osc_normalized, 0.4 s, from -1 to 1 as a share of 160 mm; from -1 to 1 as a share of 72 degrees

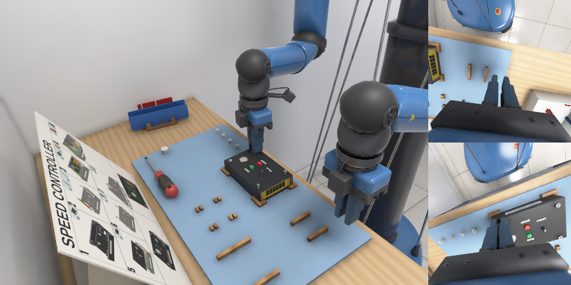R 365 -99 59, 0 0 -100, 19 98 0, 8. L 391 213 95, 0 0 -100, 1 100 0, 12. Camera 774 460 566, -37 -73 -57, -85 52 -10

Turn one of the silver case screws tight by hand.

[0.002, 0.002, -0.004, 0.000, -0.005, -0.661, 0.89, 0.000, 0.000, 0.000, 0.000, 0.000, 0.000, 0.75]
